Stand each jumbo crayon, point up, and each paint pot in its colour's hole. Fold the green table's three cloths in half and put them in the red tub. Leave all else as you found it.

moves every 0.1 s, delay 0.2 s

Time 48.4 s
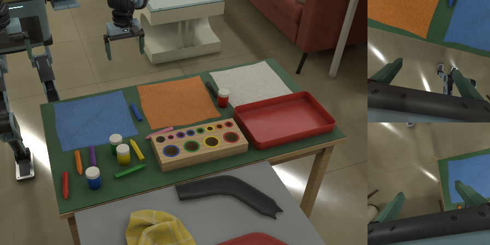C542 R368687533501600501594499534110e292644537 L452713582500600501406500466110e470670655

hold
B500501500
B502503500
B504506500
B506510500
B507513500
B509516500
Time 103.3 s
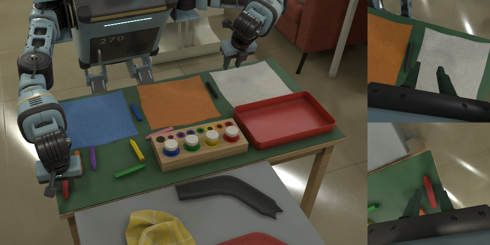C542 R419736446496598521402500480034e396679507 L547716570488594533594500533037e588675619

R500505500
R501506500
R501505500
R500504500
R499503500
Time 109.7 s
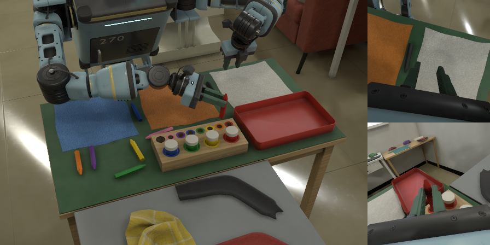C542 R537704505595527482481503402015e407692510 L547716570488594533594500533037e588675619

R504517502e503526509
R500511500
hold
R500501500
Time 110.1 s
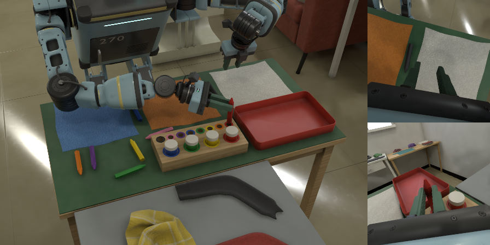C542 R542711507596522484483500401015e412703514 L547716570488594533594500533037e588675619

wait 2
R500501499
hold
R500502499
R500503499
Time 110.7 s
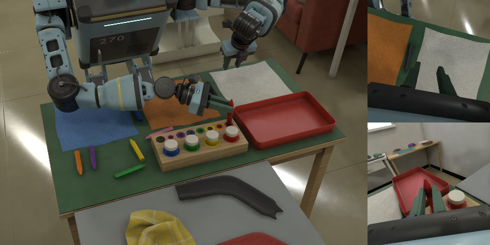C542 R542712507596522484483500401015e412704515 L547716570488594533594500533037e588675619

R500504500e500507503
R500503500e501509504
R500503500e500507503
R500503500e500504501
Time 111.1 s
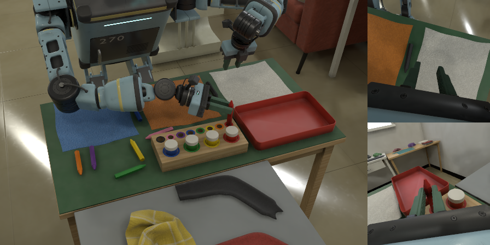C542 R542713507596522484483500401015e412706515 L547716570488594533594500533037e588675619

R500504500
R500505500
R500505500
R500505500
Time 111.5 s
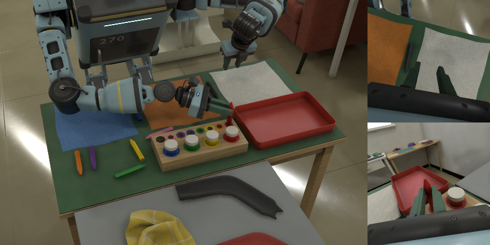C542 R542715507596522484483500401015e412708516 L547716570488594533594500533037e588675619

R500505500
R500505500
R500505500e500508504
R500505500e500510505
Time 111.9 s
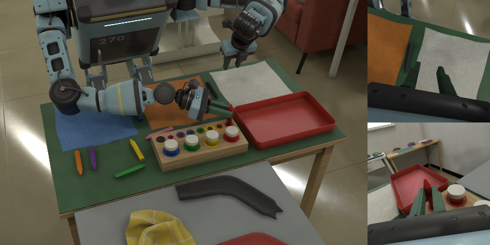C542 R542717507596522484483500401015e412709517 L547716570488594533594500533037e588675619

R500505500e500507504
R500506500e500505502
R500505500e500504501
R500505500e500503501
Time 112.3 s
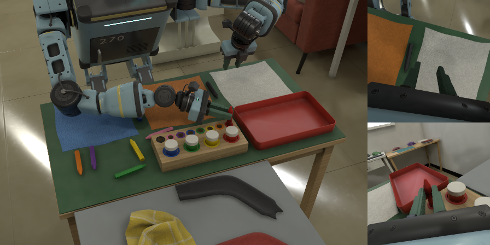C542 R542720507596522484483500401015e412713519 L547716570488594533594500533037e588675619

R500505500e500504503
R500500500
hold
hold
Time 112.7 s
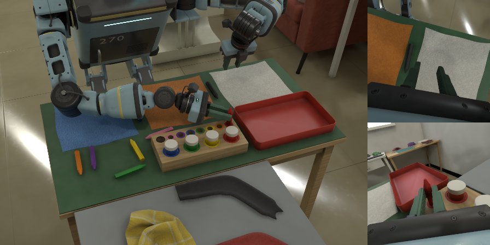C542 R541720507596521484483500401015e412714519 L547716570488594533594500533037e588675619

hold
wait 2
R500500500500500500513
hold
hold
